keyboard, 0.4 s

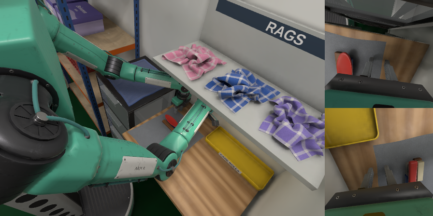R 258 747 525, 0 100 0, -77 0 -64, 31. L 165 751 634, -1 100 0, 77 1 64, 31. Base. Camera 1575, 7 76 65, 100 -9 0

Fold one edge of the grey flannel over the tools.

R> a2 f14 s2 L> d3 f14
